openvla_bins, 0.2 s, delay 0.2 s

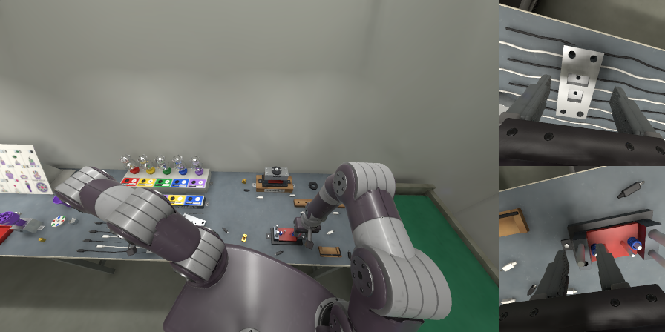R 236 308 759, 0 66 75, -100 -3 2, 40. L -457 340 774, 0 65 76, -100 2 -3, 84. Base. Camera 869, 0 -65 -76

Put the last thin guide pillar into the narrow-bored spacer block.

129 116 115 128 128 128 108 128 128 128 128 128 128 227 128 128 128
